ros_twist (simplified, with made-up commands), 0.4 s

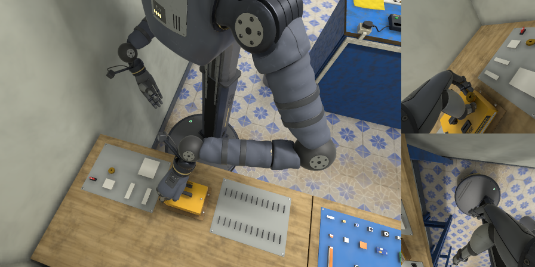R 174 -112 71, 9 92 -37, -8 -36 -93, 96, tips 15 -12 123, 21 106 124, 4 106 125, -13 107 122, -28 104 102. L 389 212 103, 0 0 -100, -100 -6 0, 24, tips 15 -26 124, 24 -65 126, 6 -65 126, -10 -41 57, -22 -41 51. Base. Camera 424 392 847, -31 -30 -90, -68 73 -1

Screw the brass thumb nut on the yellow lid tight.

right_twist: {linear: {x: 0.000, y: 0.000, z: 0.000}, angular: {x: 0.00, y: 0.00, z: 0.00}}
right_gripper: {position: 0.096}
right_thumb: {thumb_x: 0.000, thumb_y: 0.000, thumb_z: 0.000}
right_index: {index_x: 0.000, index_y: 0.000, index_z: 0.000}
right_middle: {middle_x: 0.000, middle_y: 0.000, middle_z: 0.000}
right_ring: {ring_x: 0.000, ring_y: 0.000, ring_z: 0.000}
right_little: {little_x: 0.000, little_y: 0.000, little_z: 0.000}
left_twist: {linear: {x: 0.000, y: 0.001, z: 0.001}, angular: {x: 0.00, y: 0.01, z: 2.23}}
left_gripper: {position: 0.029}
left_thumb: {thumb_x: 0.000, thumb_y: 0.000, thumb_z: 0.000}
left_index: {index_x: -0.003, index_y: -0.006, index_z: 0.000}
left_middle: {middle_x: 0.000, middle_y: -0.006, middle_z: 0.000}
left_ring: {ring_x: 0.000, ring_y: 0.002, ring_z: 0.015}
left_little: {little_x: 0.001, little_y: 0.004, little_z: 0.017}
cmd_vel: {linear: {x: 0.000, y: 0.000}, angular: {z: 0.000}}
